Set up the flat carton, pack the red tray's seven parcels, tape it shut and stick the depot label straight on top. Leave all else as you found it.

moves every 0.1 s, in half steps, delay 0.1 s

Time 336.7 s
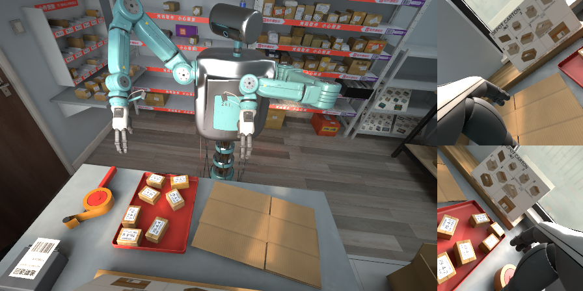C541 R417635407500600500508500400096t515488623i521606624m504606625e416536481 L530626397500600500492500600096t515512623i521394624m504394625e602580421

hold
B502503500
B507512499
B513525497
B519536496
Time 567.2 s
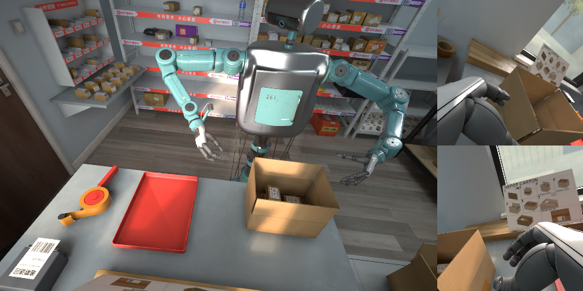C541 R509641401578557475469500405029t515525624i521569625m504569625e446584492 L634644390406526520513473595096t515512623i521394624m504394626e712602465

hold
hold
R505496489498498499500 L500498493487508498500
R509490479495496497500 L499494487472516498500e486540496
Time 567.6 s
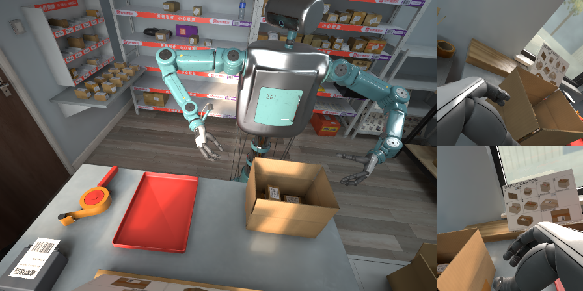C541 R509641401578557475469500405029t515525624i521569625m504569625e446584492 L634644390406526521513473595096t515512623i521394624m504394626e712601464

R512488474493496496500 L499494483466520497500e482550495
R514490476493496496500 L499494483466518497500
R511490476495496497500 L499492483466518497500
R511490476495496497500 L498492484468520498500
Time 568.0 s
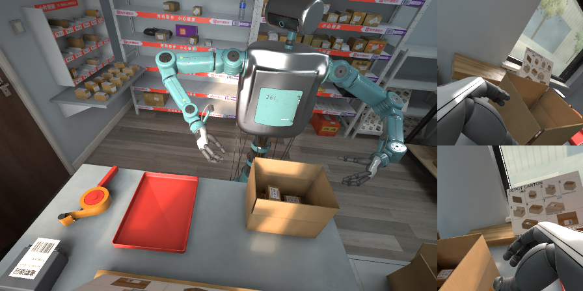C541 R512639395581554475473497404029t515525624i521569625m504569625e447588488 L634642386410534526527497596096t515512623i521394624m504394626e708611462

R512492474495496497500 L498494484468520498500
R512496474497496498500 L498494484466518497500
R512496474497496498500 L498492484467518495500
R512496474497496498500 L498492484467518495500
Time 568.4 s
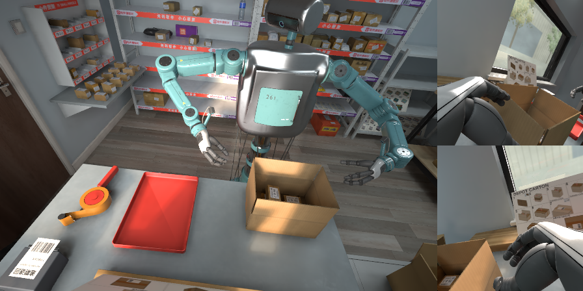C541 R515637390583551476476494403029t515525624i521569625m504569625e447590482 L634641383415543529541520589096t515512623i521394624m504394626e703616457

R512500474498496499500 L498494484466520497500
R512504474498496499500 L500494486468520498500
R511506476500496500500 L500492486468518498500
R513510477500496500500 L498492484466518497500
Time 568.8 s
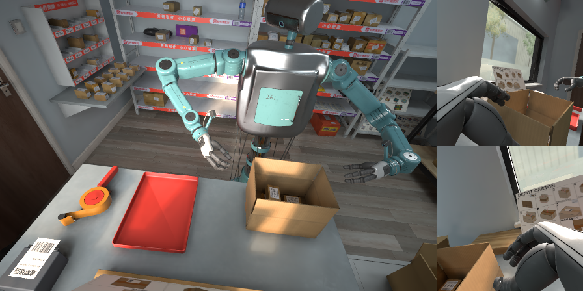C541 R517637385584550478478493403029t515525624i521569625m504569625e448591478 L634640380420551530552537577096t515512623i521394624m504394626e699619453

R514510476500496500500 L498494484467520495500
R512514474502496501500 L498494484467520495500
R510516473502496501500 L499494487468518498500
R511518476502496501500 L499494487468518498500e479492470
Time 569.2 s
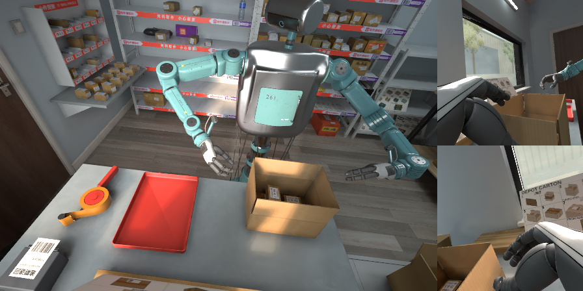C541 R520640380584550482482494402029t515525624i521569625m504569625e451593469 L634639377426562526564554555096t515512623i521394624m504394626e693620444

R513520477503496502500 L499492487466520497500
R512522474503498502500 L500492486467520495500
R512524474505498503500 L500494486467518495500
R512526474504496505500 L497494486466518497500
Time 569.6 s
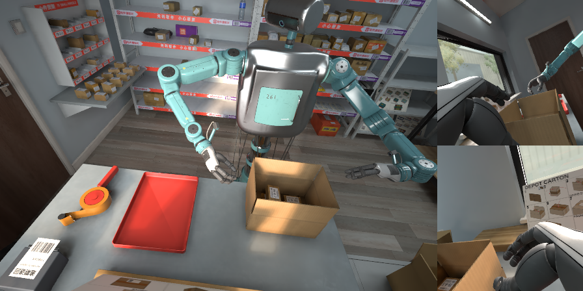C541 R523645374584552485485496401029t515525624i521569625m504569625e454594462 L635638373431569520572563531096t515512623i521394624m504394626e688618437

R512524474503496507500 L499494487466520497500
R513528477504496505500 L497494486469520496500
R515524477504498505500 L488496490472516496500
R518522481504498505500 L473500494475514498500
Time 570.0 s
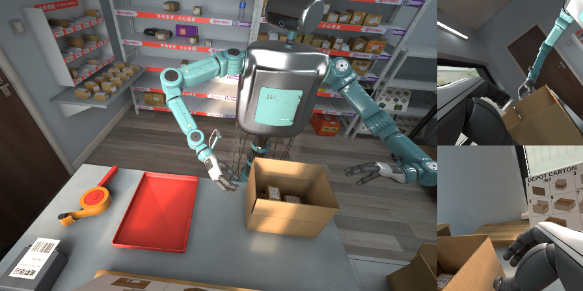C541 R525650370583555489488498401029t515525624i521569625m504569625e457594456 L634637371434574513575565508096t515512623i521394624m504394626e684616432

R522516485 L450504500482510498500
R527510489 L428508503489506498500
R529506493502500501500 L411512508e481520500
R529500495 L404514511e478520500
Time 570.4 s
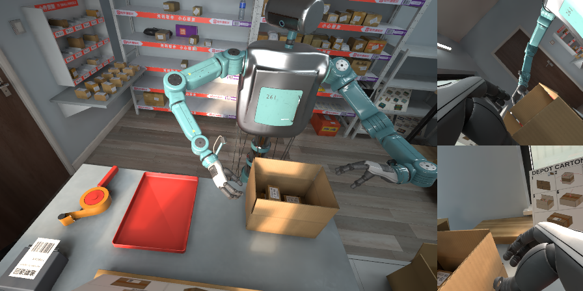C541 R531654366582557491489500401029t515525624i521569625m504569625e462595450 L622638370437577507577564492096t515512623i521394624m504394626e679619430

R531498497 L420510509499500502500e478518500
R533500498501500503500 L440506508498500499500
R540500498500500507500 L442508507499500494500
R549498494501500513500 L438512507498500489500
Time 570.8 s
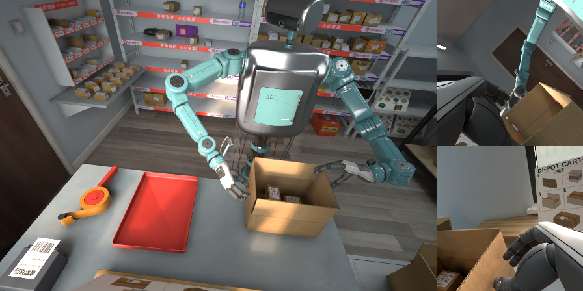C541 R537654366581558491489500401029t515525624i521569625m504569625e464595446 L606640372437578507577563491096t515512623i521394624m504394626e674621430

R555504493502500518500 L430520509497500483500
R559510494501498520500 L425530508498500477500
R555518496502498518500 L431542507498500474500
R548524496503498517500i501501501e545480458 L441550506495498471500t501495502
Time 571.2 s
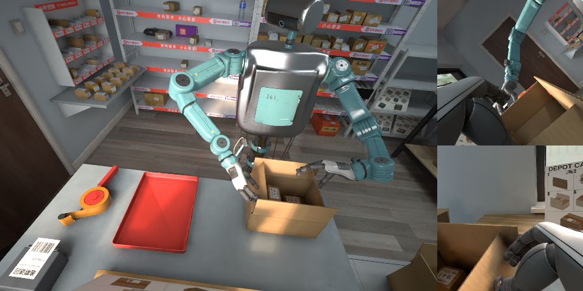C541 R548656364573568491488500401029t515525624i520569625m504569625e472589437 L591645373450586506586551490096t515516622i521394624m504394626e668621426

R538526497502498516500i501501501e544486462 L452552507496500466500
R531528497501500513500 L461554505495500463500t500494502
R527532499501500513500 L466556504495500463500t501493502
R523534501502498511500t500497500i500502499m501505502e525512483 L472558503495500463500
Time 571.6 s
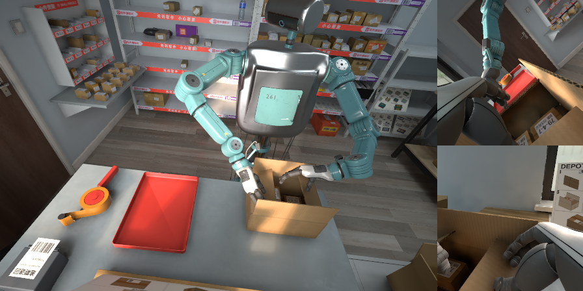C541 R554661363565575492488500401029t515524624i521570626m504567624e480587430 L583657375474597503596526489096t515515622i521394624m504394626e661619422

R513526502503498509500m501506502e517512489 L477558502496500466500t501492503e463488483
R502512501i500502500m501507503e508504496 L483552501497498472500
R484480502499500494500m500507502e480488513 L490536501498498482500t501492503
R466448501498500484500m500502500 L496524502499500490500
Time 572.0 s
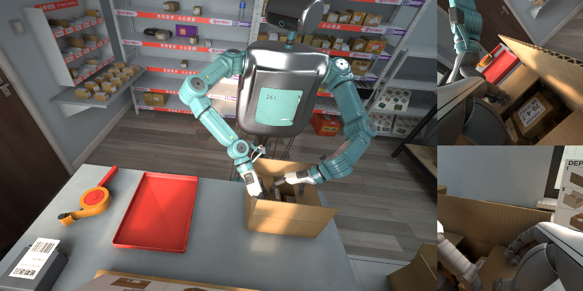C541 R556664364561579493489500401036t515522624i521572625m505573626e480588430 L579667375497600500599503489096t515513623i521394624m505394625e654617419

R451436491498500474500m499499499
R449442483497500472500m499498500
R465466484499500480500m499499500
Rm500499500 Lt500497501
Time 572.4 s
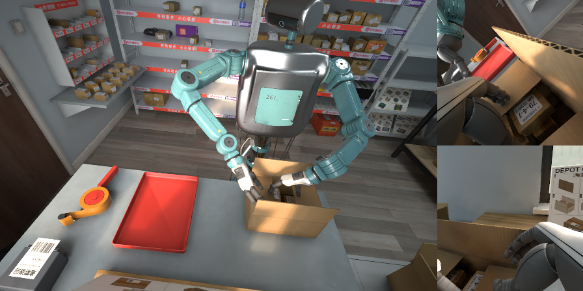C541 R546651362573567491489500401036t515522624i521572626m504572625e471586437 L579669375500600500599500489096t515510624i521394624m504395626e653617419

Lm500498500
hold
Lt500498501m500498500
Lm500497499
Lt500499500
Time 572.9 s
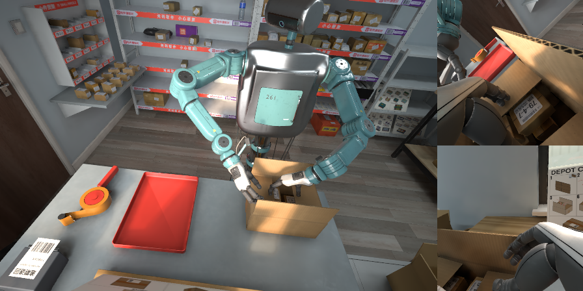C541 R546651361575566492489500401035t515521624i521572626m504571625e471586437 L579669375500600500599500489096t515510624i521394624m504395626e653617419

R499502497
hold
Rm500501500 Lm500498500
R501500498 Lt501499500
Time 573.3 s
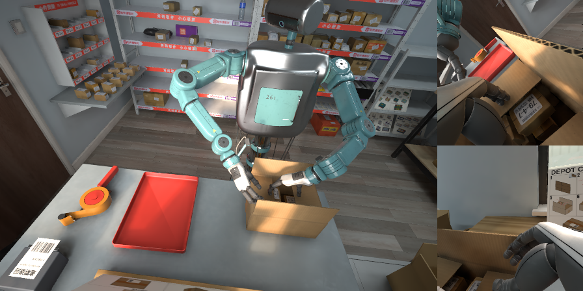C541 R546651361575566492489500401035t515521624i521572626m504571625e471587437 L579669375500600500599500489096t515512623i521394624m504393625e653617419

hold
Rm500502500
R488494485499500490500
R467486464498500474500 Lm500499501
R449482450497500465500m501503501
R443482448497500462500 L503506499501500498500
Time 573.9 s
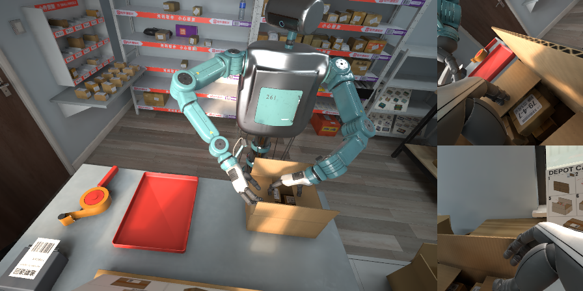C541 R544649358580560491489501401035t515521624i521572626m504570625e470590438 L579669375500600500599500489096t515511623i521394624m504392625e653617419

R459486461497500472500i500502500m500500501 Lt501499500m501500500
R483494482497502486500m499499499
Rm499499500 Lm501501500
R500500500
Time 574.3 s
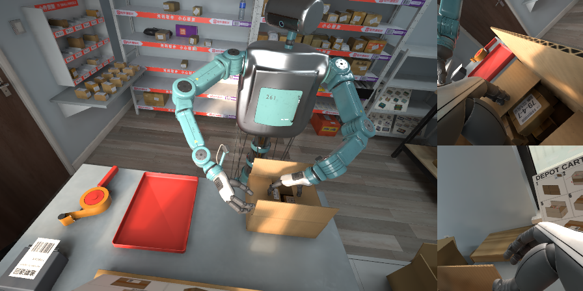C541 R536646350590542490489501401036t515521624i521572625m504572625e471597439 L579669375500600500599500489096t515511623i521394624m504392625e653617418

R500500500500500500500 Lt501498500m500502500
Lm500502500
Lt501496501
Lt501496501m500503501
hold
hold
Lm500504501
Lt501497501
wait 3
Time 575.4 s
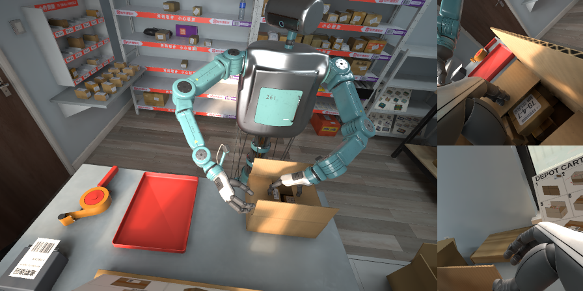C541 R536646350590542490489501401036t515521624i521572625m504572626e471597439 L579669375500600500599500489096t516509623i521394624m504394625e653617418

Lm501503500
hold
Lt501498500
R506504499
R519510496500498500500
R533516493
R540518490 Lm500501501
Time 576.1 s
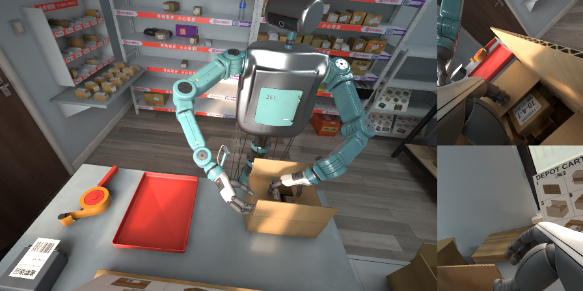C541 R537647349590542490489501401036t515521624i521572625m504572626e472598438 L579669375500600500599500489096t516509623i521394624m505395625e653617418

R540518490500498500500
R539518492
R533514493 Lt500499500
R518508498 Lm499500500
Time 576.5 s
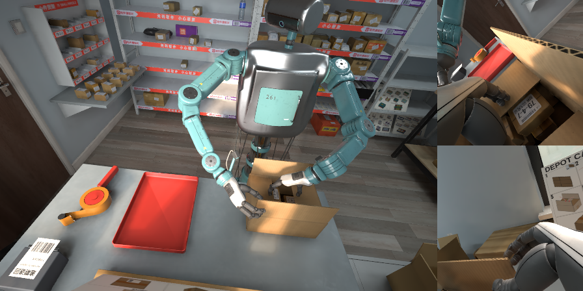C541 R547651348590542492491501400036t515521624i521572625m504572626e479603434 L579669375500600500599500489096t516509623i521394624m505395626e653617419

hold
hold
Rt500503500i500495500m500495499
Rt500504500m500494499 L503504499
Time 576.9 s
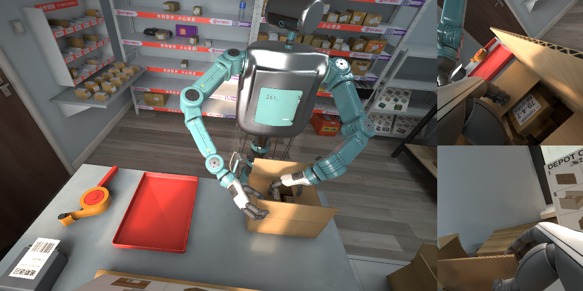C541 R548651348590542492491501400036t515522624i521572625m504572626e479603434 L579669375500600500599500489096t516509622i521394624m504395625e653617419

Ri500495500m500494500
Rt500503500i500495500m500495500 Lm500499500
Rt500503500i500495500m500495500
Rt500503500i500495500m500495500
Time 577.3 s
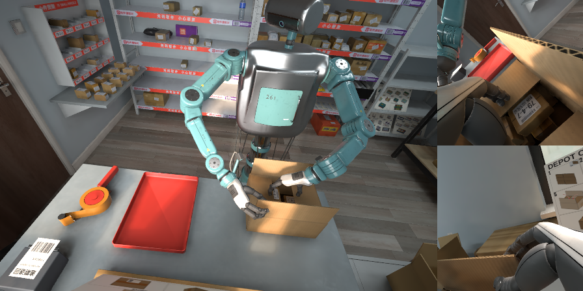C541 R548651348590542492491501400023t515526624i521564625m504564625e479603434 L579669375500600500599500489096t516509622i521394624m504394625e653617418

Rt500503500i500495500m500495500
Rt500503500i500495500m500495500
Rt500504500i500494500m500495500
Rt500504500i500494500m500495500
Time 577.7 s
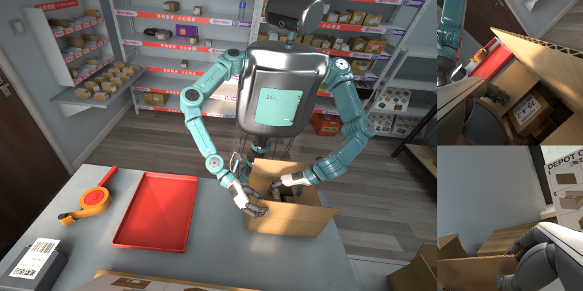C541 R548651348590542492491501400014t515530624i521558626m504558625e479603434 L579669375500600500599500489096t516509622i521394624m504394625e653617418

Rt500504500i500494500m500495500 Lm500498500
Rt500504501i500494500m500495500
Rt500504501m500495500
Rt500505500
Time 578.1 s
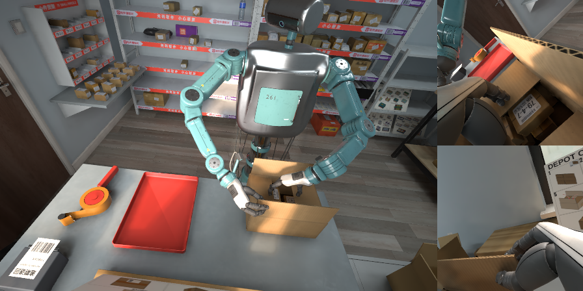C541 R548651347590542492491501400003t515534625i521552626m504552626e479603434 L579669375500600500599500489096t516509622i521394624m504394625e653617419

Rt500507499m500499499
Rt500505499i499495499m501498499
Rt501514495i499489496m501494497
Rt502523491i498483493m501491496 Lm499498499
Rt503527488i498481491m501490495
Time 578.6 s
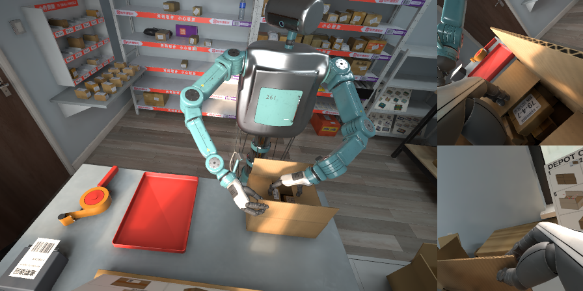C541 R548651347590542492491501400000t515537625i522550626m504551625e479603434 L579669375500600500599500489096t516509622i521394624m504394625e653617419

Ri497481491
hold
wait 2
Lm500499501
R501500503496500499500
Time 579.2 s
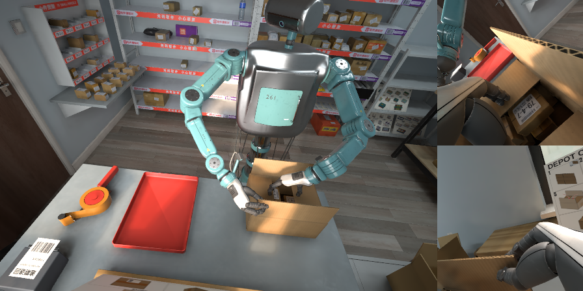C541 R548652348590542492491501400000t516537625i522549625m506550625e479603434 L579669375500600500599500489096t516509622i521394624m504393625e653617418

R502504511482498502500
R503506524469498503500
R505508529462500503500
R505510529462500503500
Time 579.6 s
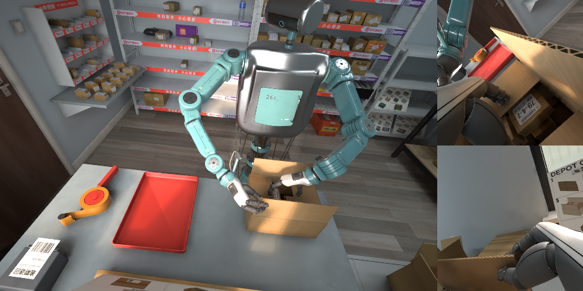C541 R548652350590542487491489401000t516537624i522550625m506550625e477610439 L579669375500600500599500489096t516509622i521394624m504393626e653617419

R503514531462500503500
R505516532462500503500
R506520530462498503500
R505524529462498503500
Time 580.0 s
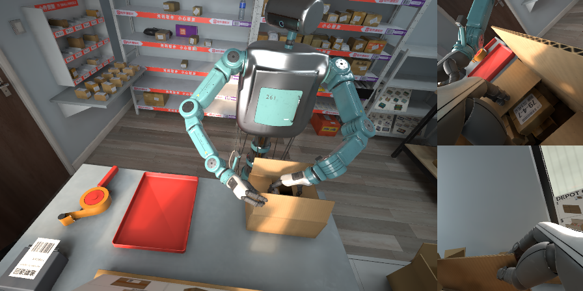C541 R549653355589539475491461408000t516538624i522550626m506550625e478625450 L579669375500600500599500489096t517509622i521394624m504393626e653617419

R506528528462500503500t503525489m499490495 Lt499499500
R504530527463500505500 Lm500500499
R503530524465500506500 L503498499
R504530519468500505500 L502488501t499490504i500503501m500504500
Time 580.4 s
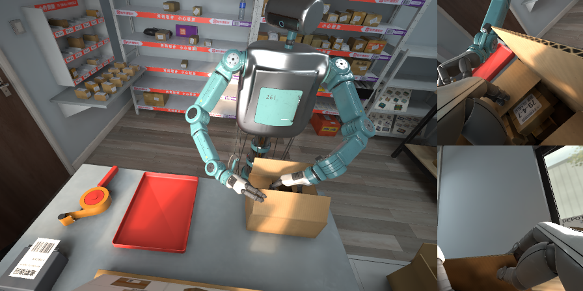C541 R549656360588531464493434425000t517538624i522550626m505551626e486637458 L579669375500600500599500489096t516509622i521394624m504393625e653617419

R503528514476500503500 L502462504t499491502i500509501m500510500
R503524509486500503500 L503438507502498501500t499493502i500507502m500502501
L502418508502496501500t500486501i500505502m500503501
L498410511501492503500t501475499i499511503m500506501
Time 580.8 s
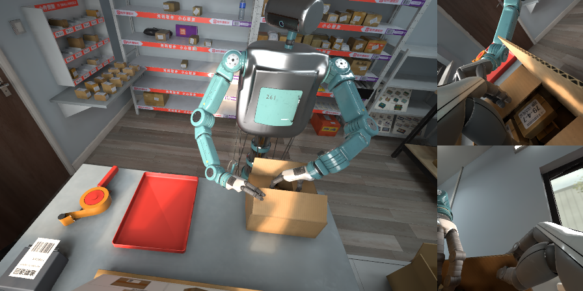C541 R549658363588526459493423437000t517538624i522550626m505551626e490640458 L579661376500600500599500490085t515501625i521402626m504399625e655614418

R502514501501500503500 L498422511500488507500t500502499i500501499m500503500
L496440509501482513500i500499498m500504499
R502514501499500502500 L492464509502476516500t500512499i500495498m500500499e532498509
R502514501 L490478508502472518500t500507500i500497498m500504500
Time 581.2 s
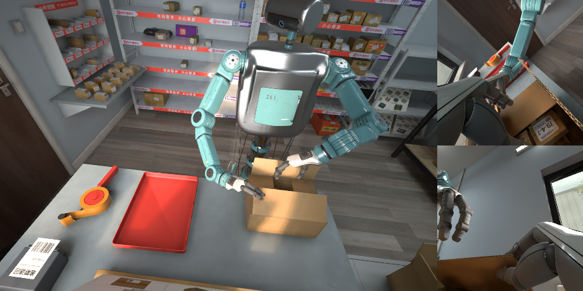C541 R549658363587526459494422438000t517538624i522550626m505551626e491640458 L578644379494600499600506501078t515497625i521405627m504403625e662610418

R502516501499500502500 L489484509503470521500t500503500i500501499
R502516501499500502500 L489486509502468523500m500502500
R502516501499500502500 L490488508500468522500
R503516499498500503500 L488488507500470522500
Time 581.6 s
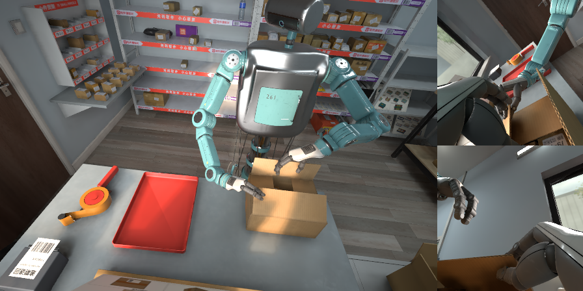C541 R549659363587524458494420440000t517538624i522550626m505551626e492641458 L575640381479598497595521524080t515501625i521406626m504406625e669614422

R503516499498500503500 L487486508500470522500
R503514499499500502500 L489488509501468520500
R503516499499500502500 L489488509501468520500
R502516501499500502500m500489494 L487488508500468522500
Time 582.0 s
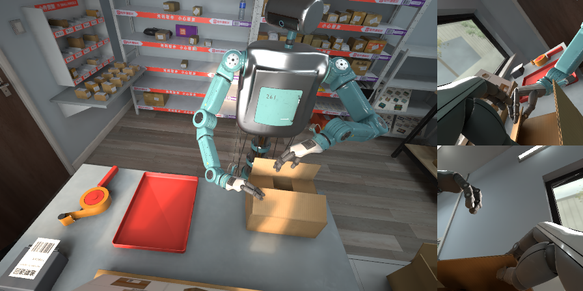C541 R549659364587523457494418443000t517538624i522550626m505551626e493641458 L572637383466594491582535545080t515501625i521406626m504405625e672620427

R502516501498500503500 L486488510500468522500
L486488510503468521500
R503514499499500502500i497481491m497487492 L486488510501468520500
R503514499499500502500 L487490508500468522500
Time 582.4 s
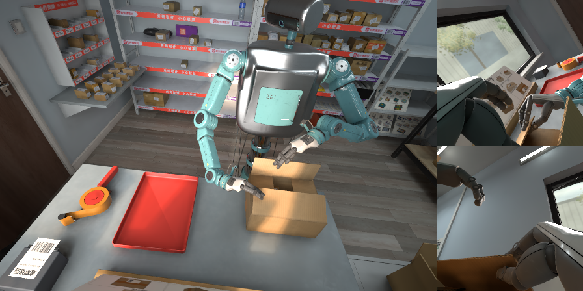C541 R549660364587522457494417445000t517538624i522550626m508551626e494641457 L569634385455587482563546563080t515501625i521406626m504405625e669630434

R503514499498500503500 L487490508500468522500
R503514499498500503500 L487488508501468520500
R501516498499500502500 L486488510500468519500
R500516500499500502500 L485490512500470519500
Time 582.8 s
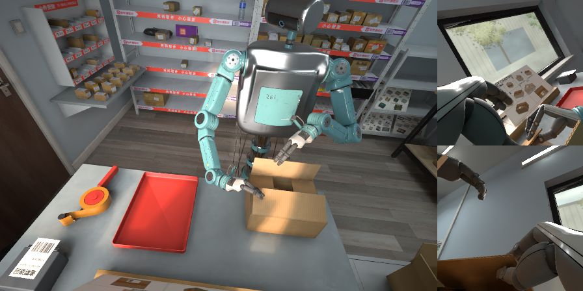C541 R550660364587522456495415448000t517538624i521550626m507551625e494641457 L566631387448581472542553574081t515501625i521406626m504405625e662639441

R501516498499500502500 L488496518500472519500
R501514498499500502500 L492510523499476516500
L497540529499486509500
L499564523501494503500
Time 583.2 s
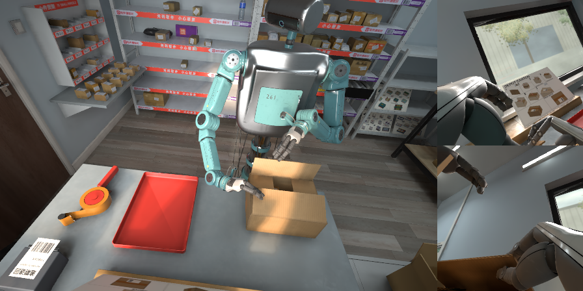C541 R550661365587520456495413450000t517538624i521550626m507551625e496642456 L563631391444572460517557580081t515501625i521406626m504405625e652650457

L497564486504498498500
L494554448507498493500
L493540431511496491500
L492534432514496490500e483482450
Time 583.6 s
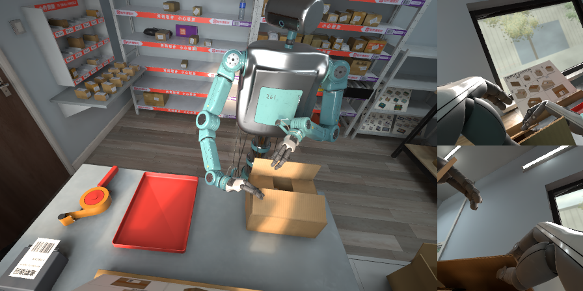C541 R550661364587520456495413450000t517538624i521550626m507551625e496641456 L563644387447575462517554583082t517503624i521406626m504405625e651650456

L494538441517496489500t497496500e483480450
L494546448522496488500
R501512498 L495548456528496487500t496496500
L496544466529498488500t495496500
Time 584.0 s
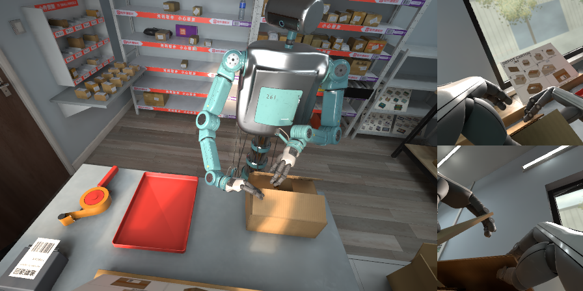C541 R550661364587520455495413450000t516538624i521550626m507551625e496642456 L561651376453584473518539590082t518502624i521406626m504405625e646646446

L499530480517498492500
Lt494497500
hold
Lt494497501
